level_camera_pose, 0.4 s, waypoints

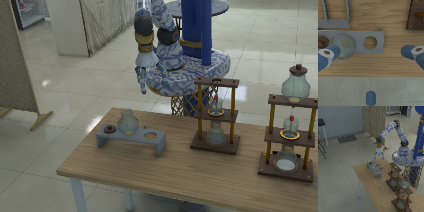R -83 652 1344, 1 100 0, 66 0 -75, 100, tips 0 -58 146, 50 29 147, -51 29 146. Base. Camera 957, -3 49 87, 100 7 0
R479663586501600500566500425100t500500500i500500500m500500500 B500500500

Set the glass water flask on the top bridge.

R452684586501600500566500424100
